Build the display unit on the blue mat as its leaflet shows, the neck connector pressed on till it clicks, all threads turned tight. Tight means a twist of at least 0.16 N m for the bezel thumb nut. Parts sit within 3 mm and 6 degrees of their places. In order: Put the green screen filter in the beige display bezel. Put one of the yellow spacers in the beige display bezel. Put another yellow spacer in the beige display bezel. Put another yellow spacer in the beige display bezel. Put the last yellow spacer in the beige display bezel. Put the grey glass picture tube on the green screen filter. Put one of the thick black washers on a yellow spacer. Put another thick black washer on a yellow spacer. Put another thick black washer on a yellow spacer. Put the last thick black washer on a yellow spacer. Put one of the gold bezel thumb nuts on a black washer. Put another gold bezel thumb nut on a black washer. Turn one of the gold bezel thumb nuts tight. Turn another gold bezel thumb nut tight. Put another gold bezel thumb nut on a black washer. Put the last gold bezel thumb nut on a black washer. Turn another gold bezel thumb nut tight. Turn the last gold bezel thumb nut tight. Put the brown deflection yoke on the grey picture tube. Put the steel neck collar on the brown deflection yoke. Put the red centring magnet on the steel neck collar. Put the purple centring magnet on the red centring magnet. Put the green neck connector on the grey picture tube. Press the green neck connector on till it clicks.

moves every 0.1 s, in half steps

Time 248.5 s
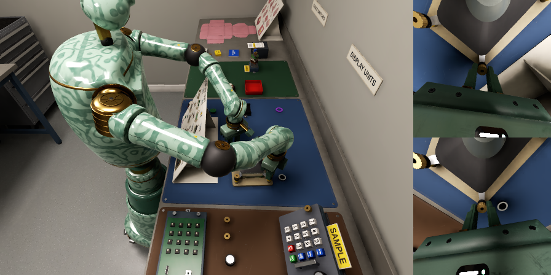C546 R553703387499600500567500574020e501620346 L521702429500600500408500460021e483619485

R497498500500602500500 L500498500500612500500
R497498500500606500500 L498498499500616500500
R497498500500608500500 L498498499500616500500e498512503
R497500500500606500500 L498498499498616499500
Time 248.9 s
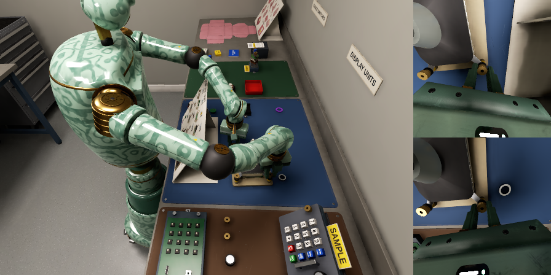C546 R553703387500600500600500504020e500622345 L521702429500600500410500543021e482622487

R499500502500606500500e500506503 L498498499498618499500
R499498502500602500500 L497498500500612500500
R499500502500584500500 L497498500500592500500
R497500500500560500510 L499500502500566500510
